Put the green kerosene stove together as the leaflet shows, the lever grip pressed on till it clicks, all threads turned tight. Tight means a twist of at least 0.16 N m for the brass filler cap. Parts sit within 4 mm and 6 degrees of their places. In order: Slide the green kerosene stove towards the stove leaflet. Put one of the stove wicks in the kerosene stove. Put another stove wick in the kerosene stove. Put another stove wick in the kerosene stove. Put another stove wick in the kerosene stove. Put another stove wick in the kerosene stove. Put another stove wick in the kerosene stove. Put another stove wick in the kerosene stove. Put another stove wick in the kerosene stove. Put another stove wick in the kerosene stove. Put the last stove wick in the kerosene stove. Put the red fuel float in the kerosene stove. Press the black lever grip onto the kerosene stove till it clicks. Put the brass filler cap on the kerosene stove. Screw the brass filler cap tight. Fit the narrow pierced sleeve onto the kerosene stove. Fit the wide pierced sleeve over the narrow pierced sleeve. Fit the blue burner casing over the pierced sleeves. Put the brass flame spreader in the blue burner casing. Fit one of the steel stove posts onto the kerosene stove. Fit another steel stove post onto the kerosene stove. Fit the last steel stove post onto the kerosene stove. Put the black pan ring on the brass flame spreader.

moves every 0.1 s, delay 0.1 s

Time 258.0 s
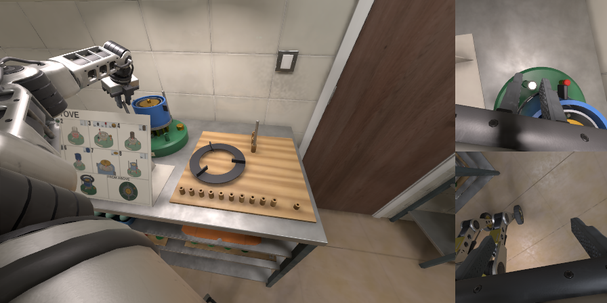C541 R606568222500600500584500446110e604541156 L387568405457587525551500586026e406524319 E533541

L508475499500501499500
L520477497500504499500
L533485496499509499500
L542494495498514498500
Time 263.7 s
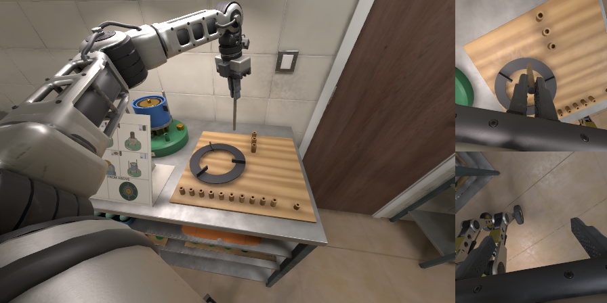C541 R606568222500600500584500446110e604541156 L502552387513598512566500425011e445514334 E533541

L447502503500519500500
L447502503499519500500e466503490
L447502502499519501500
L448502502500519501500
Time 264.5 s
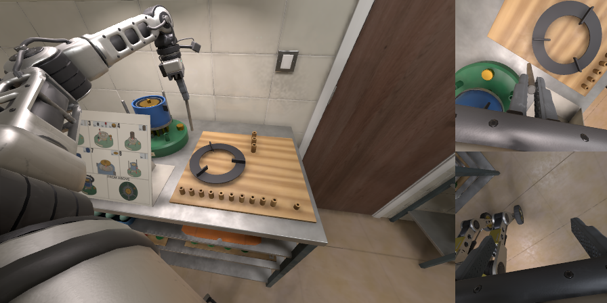C541 R606568222500600500584500446110e604541156 L457554389518598503516500401011e417519326 E533541

L448502502500519501500
L450502502500518501500
L459504502500515500500
L470506501501511500500
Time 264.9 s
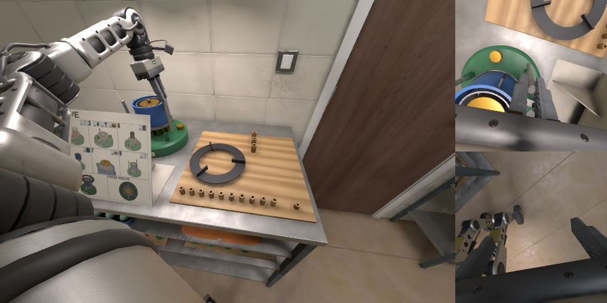C541 R606568222500600500584500446110e604541156 L435555390518598498489500401011e412520323 E533541

L484505500
L495502500500502501500
hold
hold
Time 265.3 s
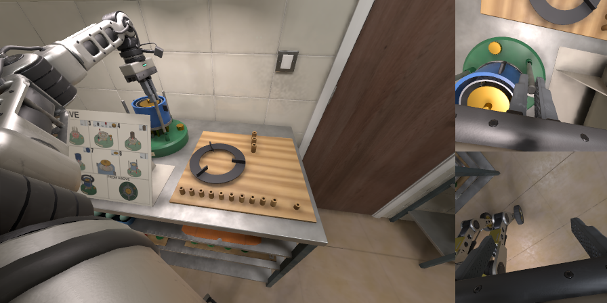C541 R606568222500600500584500446110e604541156 L429557390517599497482500402011e411521323 E533541

L501505500
L502510500
L502511500
L501509500
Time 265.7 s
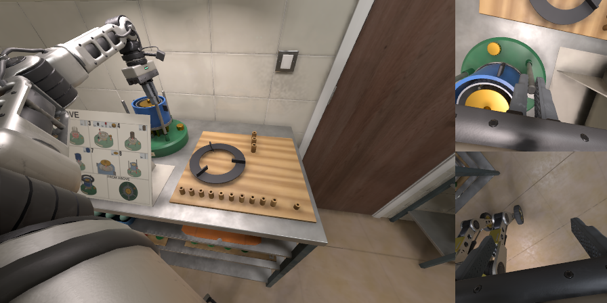C541 R606568222500600500584500446110e604541156 L430560390517599497482500402011e410522322 E533541

L500515500
L500522500
L500519501
L500511500
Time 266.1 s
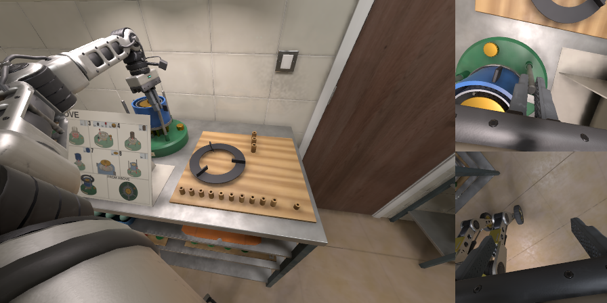C541 R606568222500600500584500446110e604541156 L430567390517599497482500402011e409524322 E533541

L500504500
hold
hold
L500501500500500500515
hold
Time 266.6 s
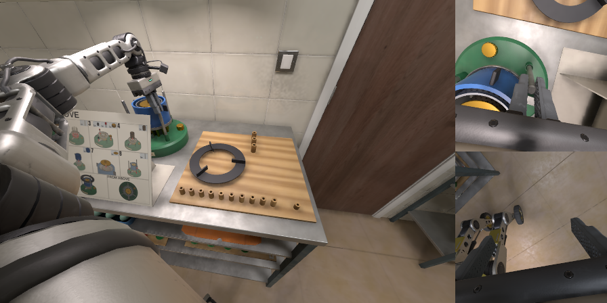C541 R606568222500600500584500446110e604541156 L430568390517599497482500402011e409525322 E533541

hold
hold
L500493500
L500481500
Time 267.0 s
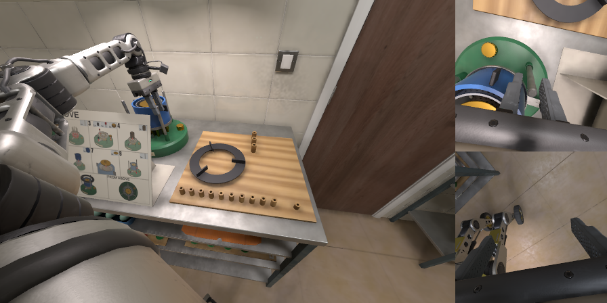C541 R606568222500600500584500446110e604541156 L430568390517599496482500402026e409525322 E533541

L506472498
L516470495501500502500
L527484490501500504500e500492499
L537506486501500505500
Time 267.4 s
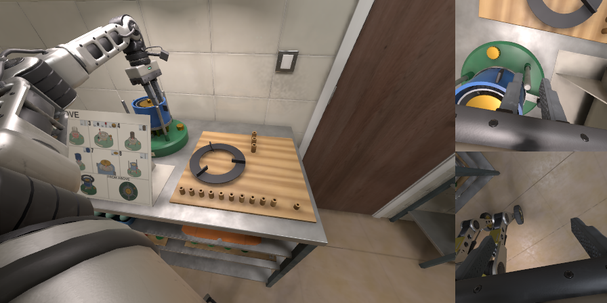C541 R606568222500600500584500446110e604541156 L434557389515599498482501402026e410522322 E533541

L542523484501499506496
L544528484501499507500
L545528484501499507500
L545527484501500507500
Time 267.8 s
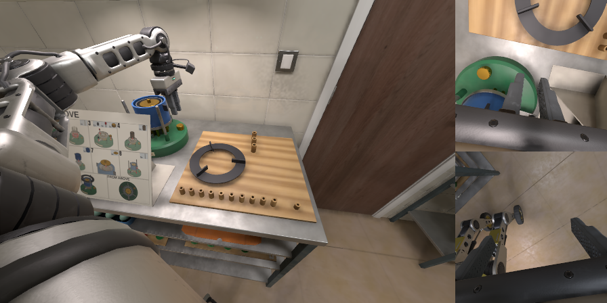C541 R606568222500600500584500446110e604541156 L452566382505600499483500401022e410523322 E533541

L545527483501500505500
L545527483501500504500
L544527483500500504500
L544527484500499505500e529501514
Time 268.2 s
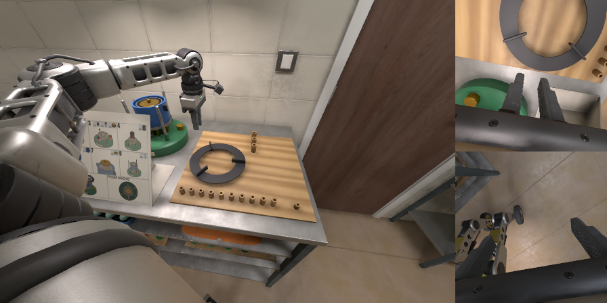C541 R606568222500600500584500446110e604541156 L472578375497600501483500401022e417524327 E533541

L544527484501499506500
L544527484502500507500
L542529484501500507500
L541530485501499505500
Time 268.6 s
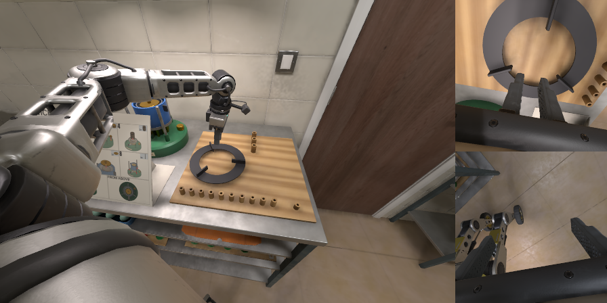C541 R606568222500600500584500446110e604541156 L490590368487599502484500401022e431526333 E533541

L536529487501500503500
L526526491
L515519495500500500500
L506509498
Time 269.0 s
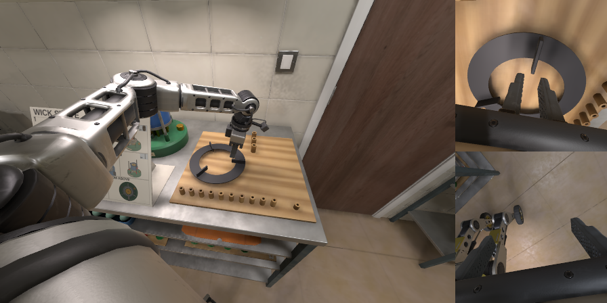C541 R606568222500600500584500446110e604541156 L504602363483598503484500401022e446531336 E533541

hold
hold
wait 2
L500507500
L500515500
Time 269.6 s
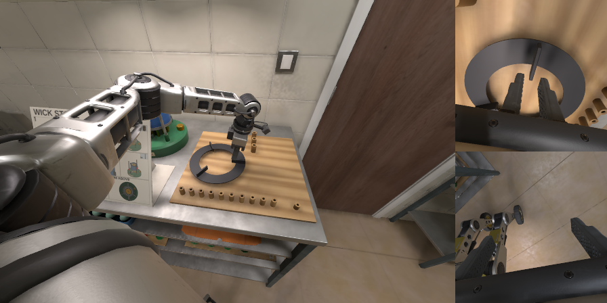C541 R606568222500600500584500446110e604541156 L504603363483599503484500401022e448532336 E533541

L500518500
L500515500
L500509499
hold
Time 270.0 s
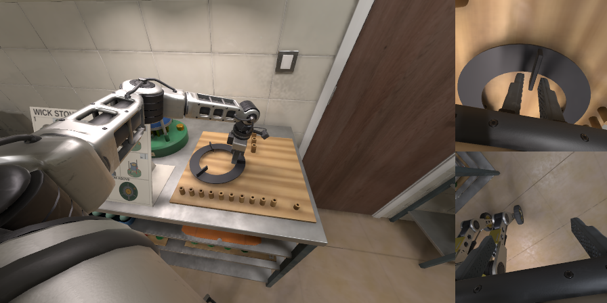C541 R606568222500600500584500446110e604541156 L505609363483599503484500401022e449535336 E533541

L500500500
L500500501500499500478
hold
hold
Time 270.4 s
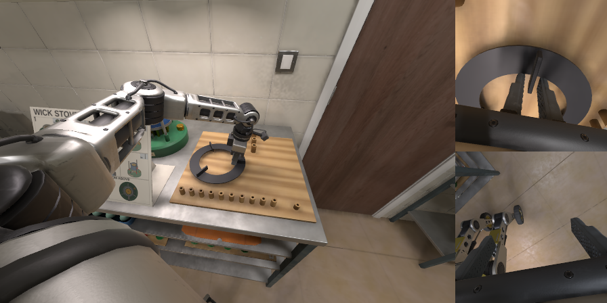C541 R606568222500600500584500446110e604541156 L504610363483599503485500401005e449536336 E533541

hold
L500498500
L500487500
L500474500
Re500499500 L499459500e496479500
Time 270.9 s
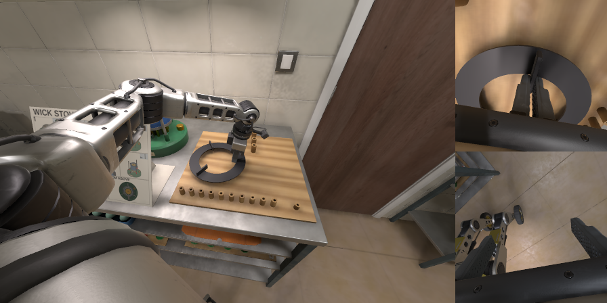C541 R606568222500600500584500446110e604541156 L504607363484599503485500401006e449535336 E533541

L498450500
L495445502
L493445503
L491445504
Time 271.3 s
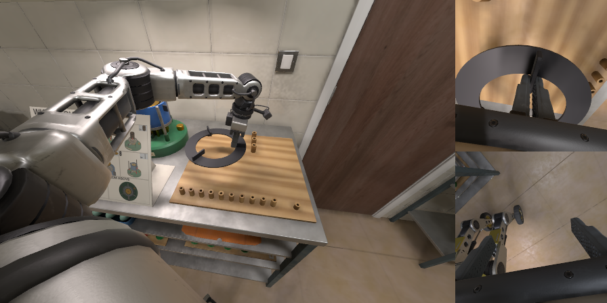C541 R606568222500600500584500446110e604541156 L503586363484599503485500401006e446526336 E533541

L488446504
L484448506
L480450508500501501500
L475453511500506501500e487480493
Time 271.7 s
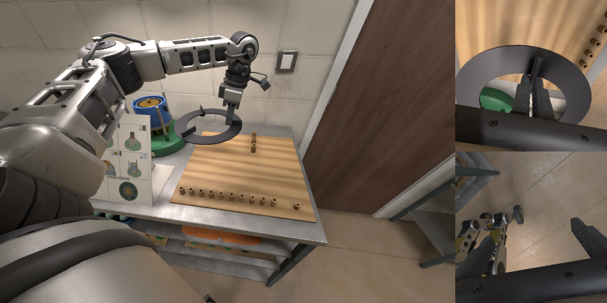C541 R606568222500600500584500446110e604541156 L497564366484599503485500401006e442517334 E533541

L470457512500511501500e484476491
L463464515500513501500e480477489
L458471517500514501500e477483488
L454480520501514501500e474494489
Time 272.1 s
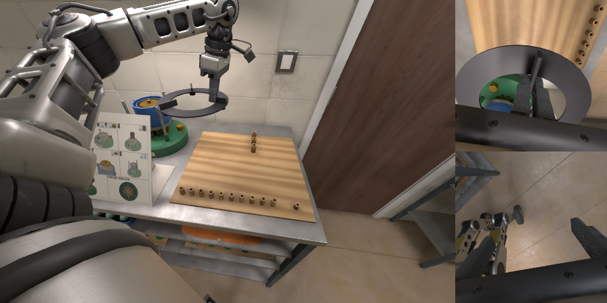C541 R606568222500600500584500446110e604541156 L483547371484599505469500405006e434508331 E533541

L452488521501514501500e474502491
L450495521500513501500e475506492
L449499521500513501500
L450501521500514501500
